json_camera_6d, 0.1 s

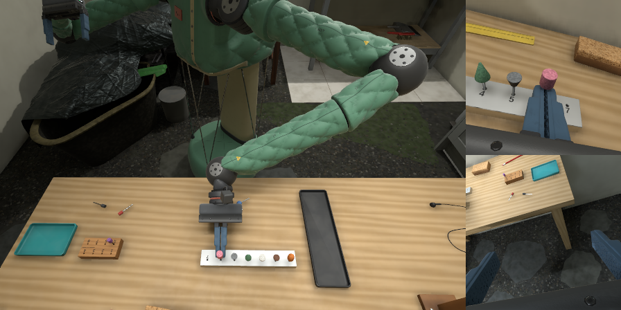R -520 -368 770, 8 100 4, -99 7 10, 110. L -31 248 622, 0 96 -27, -100 1 3, 2. Camera 1473, -2 -64 -77
{"right": {"position": [-0.520, -0.368, 0.770], "rotation": [-0.102, 0.050, -0.994, -0.992, 0.071, 0.105], "gripper": 0.110}, "left": {"position": [-0.031, 0.248, 0.622], "rotation": [-0.029, -0.274, -0.961, -1.000, 0.006, 0.029], "gripper": 0.002}}

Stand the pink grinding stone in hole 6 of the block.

{"right": {"position": [-0.520, -0.368, 0.770], "rotation": [-0.102, 0.048, -0.994, -0.992, 0.071, 0.105], "gripper": 0.110}, "left": {"position": [-0.031, 0.250, 0.624], "rotation": [-0.029, -0.273, -0.962, -1.000, 0.006, 0.029], "gripper": 0.000}}
